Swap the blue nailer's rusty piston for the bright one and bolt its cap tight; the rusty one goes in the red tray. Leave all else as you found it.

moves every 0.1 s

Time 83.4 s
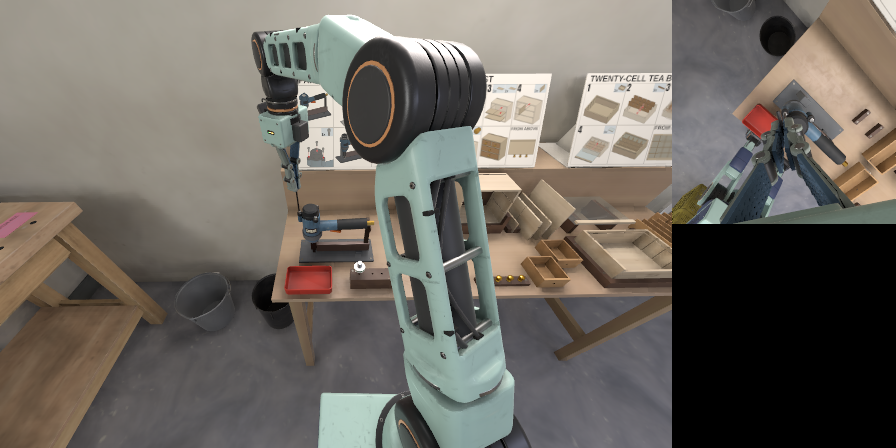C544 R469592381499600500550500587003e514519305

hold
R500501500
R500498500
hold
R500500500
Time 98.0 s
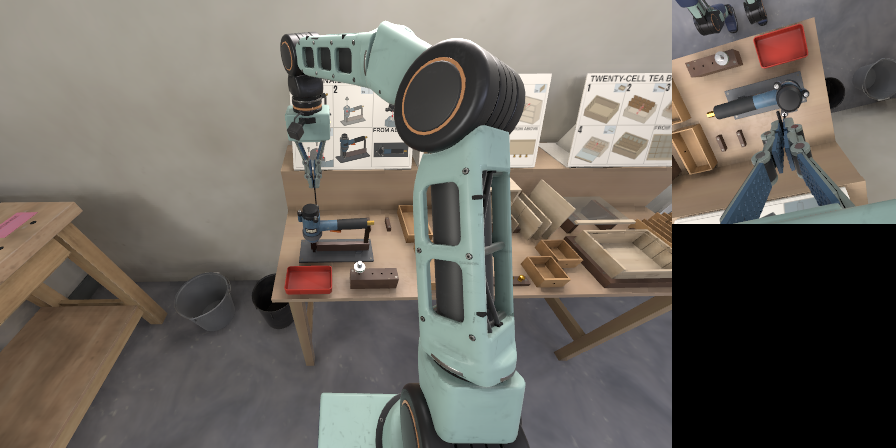C544 R482593387500600499401500486003e527522312

R502502501500440501500
R501502502500440501500
R501502503499440501500e512508509
R500502503499440501500
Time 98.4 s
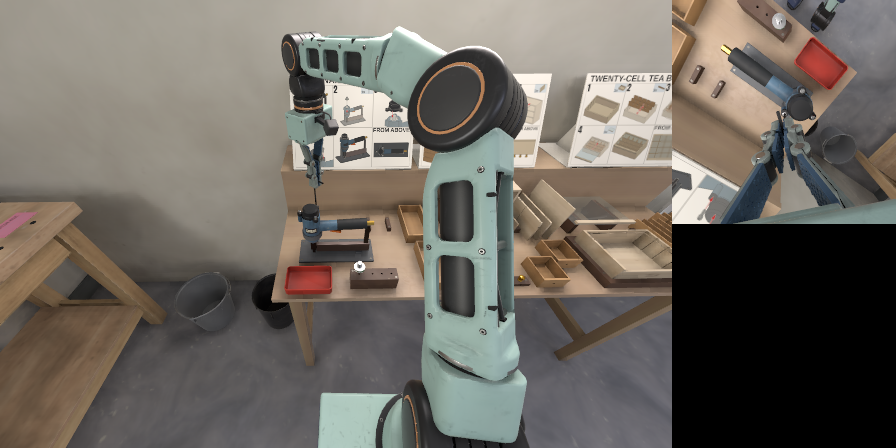C544 R483593387501600499449500414003e532524315

R500502503500440501500
R499502502500440501500
R499502503499440501500e511510510
R499502503499440501500
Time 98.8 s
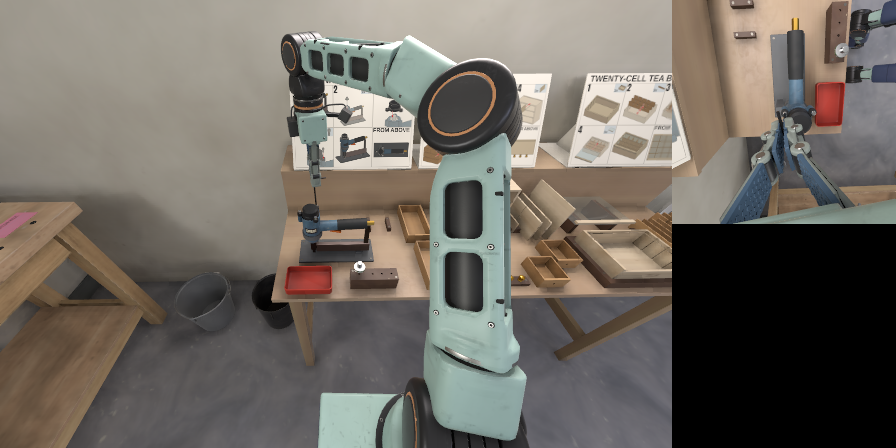C544 R483593388501600500535499406003e536527318

R498502502499440502500
R498502502499441501500
R498502501499441501500e509512510
R498502501499440501500
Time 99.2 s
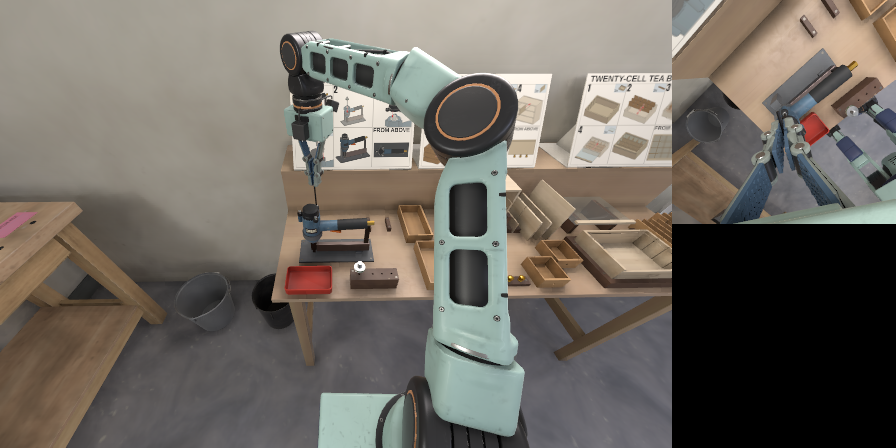C544 R482593389501600500590499457003e539531322

R498501501499444501500
R499498501499469501500
R500495500500498501500
R501494499501527500500
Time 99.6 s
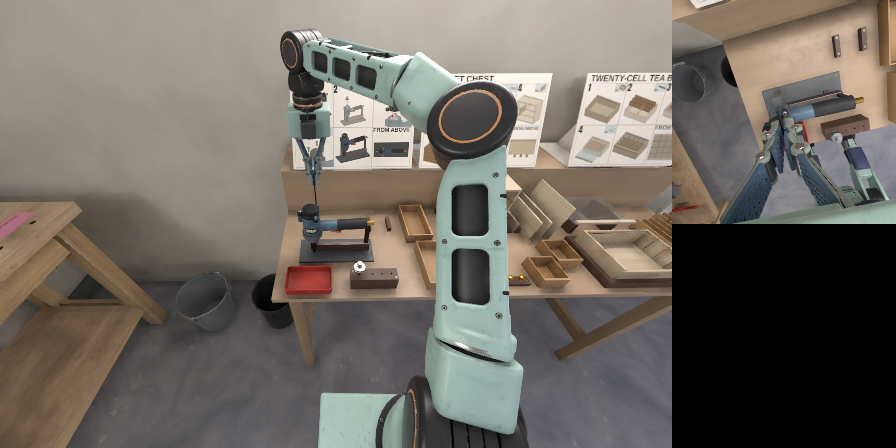C544 R482591389500600500600500498003e540534324

R501496499501549499500e496492493
R501499499501558500500
R502501499500560500500
R502500498500559500500
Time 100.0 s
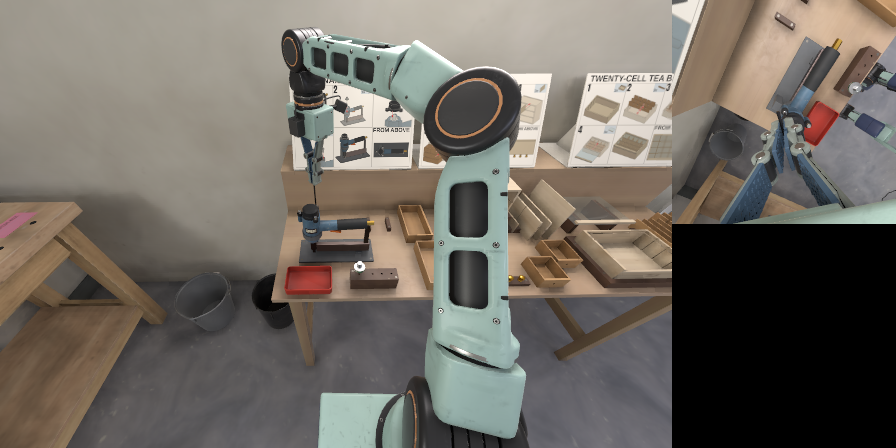C544 R483591388500600500563500423003e538529320

R501500498500560499500
R500499498501559499500e493492492
R500499498501559499500
R500500498500560500500
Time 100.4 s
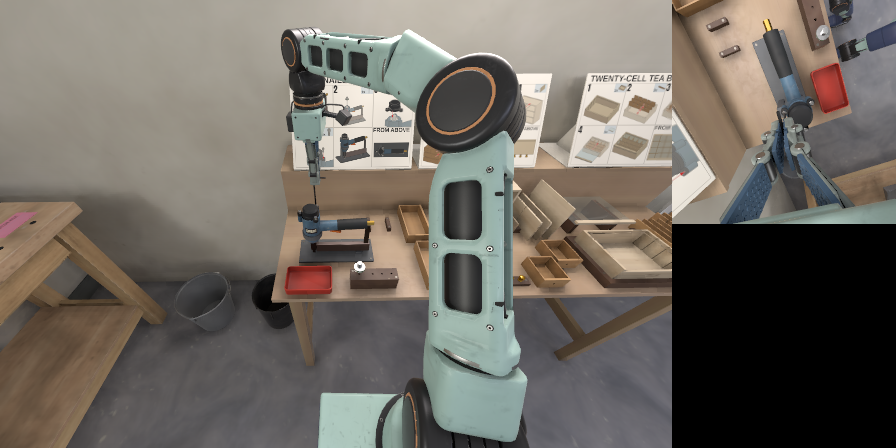C544 R483591388500600500480500402003e535526317

R499500498500561500500
R499500498500559500500
R498500499501560499500
R498500499501560499500e491496494
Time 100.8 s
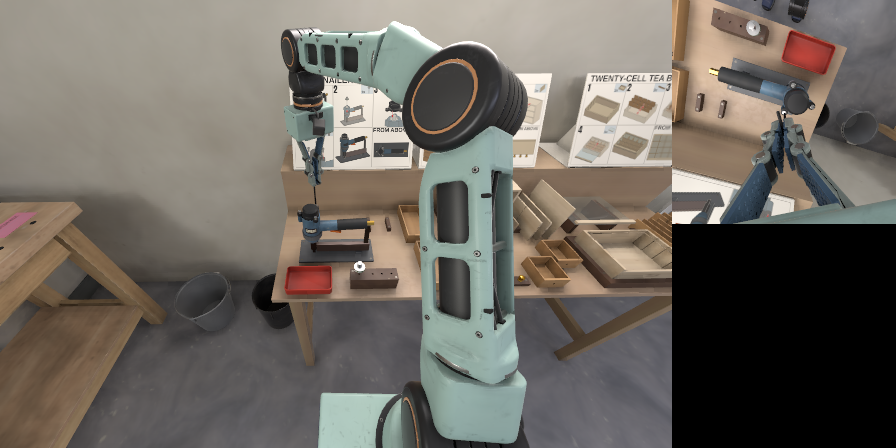C544 R482591387500600500411500455003e530523313

R498500499501560500500
R499500500500559500500
R498499500500560500500
R497500501501560499500
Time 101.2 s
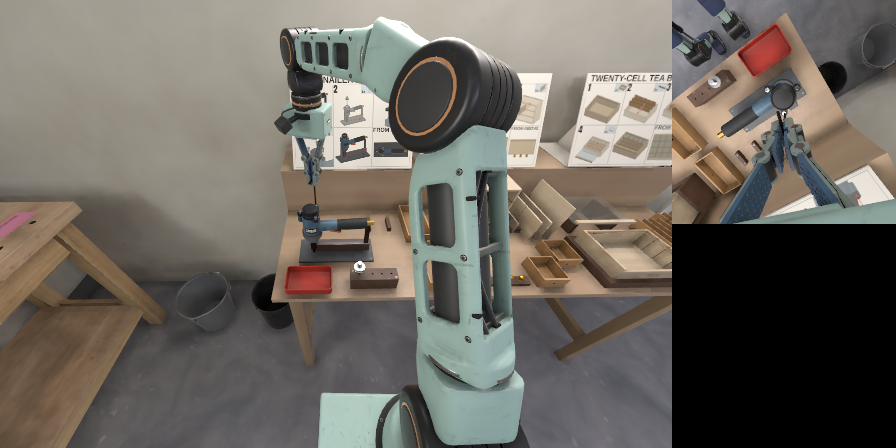C544 R481591387500600499409500541003e526521311

R498500501501560499500
R499500502501560500500
R499500502501559500500e494499499
R499500502500560500500
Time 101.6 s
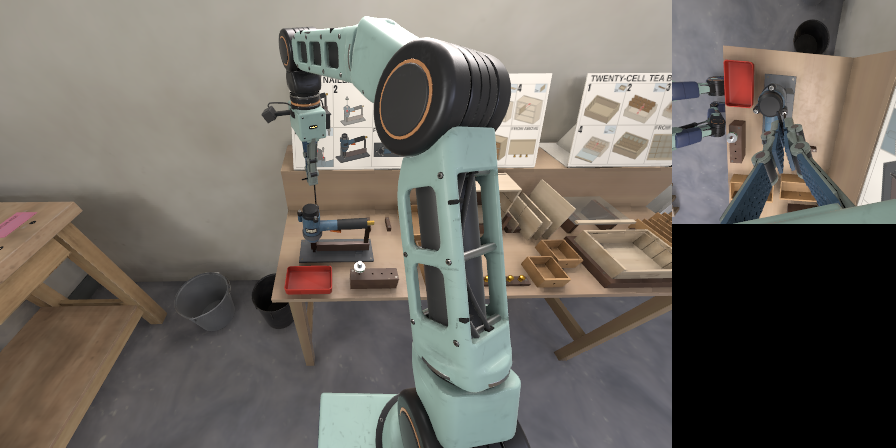C544 R481591388500600500475500597003e522520309

R500500502500559500500
R500501502500555499500
R501501501501548499500
R500504501501530500500
